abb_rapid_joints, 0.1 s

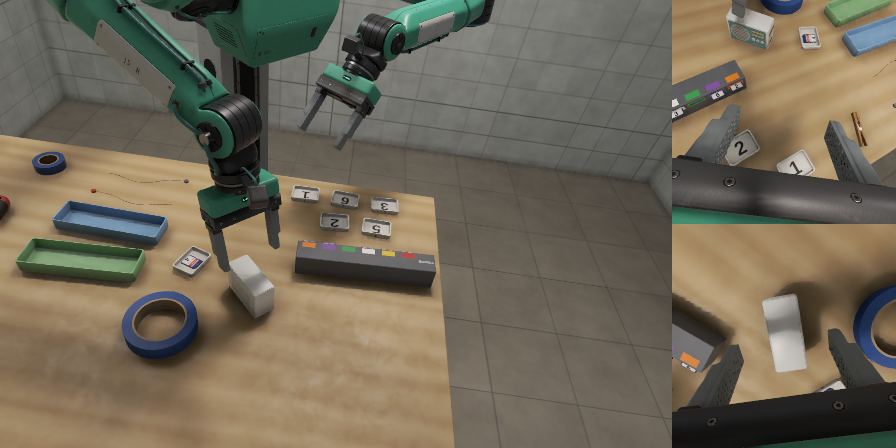R joints -47 124 25 91 110 -53 25, 628 -505 935, 21 -1 -98, -10 -99 -1, 80. L joints 92 4 -91 91 -90 44 2, 526 -260 1013, 6 -71 -70, -100 -7 -1, 80. Torso joints 586. Camera 1059 -813 1477, -48 57 -67, 70 71 10
T_ROB_R: MoveAbsJ [-46.7,124.1,25.0,91.0,109.6,-53.4,24.8], vmax, fine, tool0;
T_ROB_R: g_MoveTo 79.7;
T_ROB_L: MoveAbsJ [92.5,4.0,-90.7,91.1,-89.7,43.9,2.0], vmax, fine, tool0;
T_ROB_L: g_MoveTo 79.6;
Set_torso [586.3];

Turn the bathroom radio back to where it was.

T_ROB_R: MoveAbsJ [-44.7,124.0,25.3,90.9,110.4,-55.7,24.3], vmax, fine, tool0;
T_ROB_R: g_MoveTo 81.2;
T_ROB_L: MoveAbsJ [92.5,4.0,-90.7,91.0,-89.7,43.9,1.9], vmax, fine, tool0;
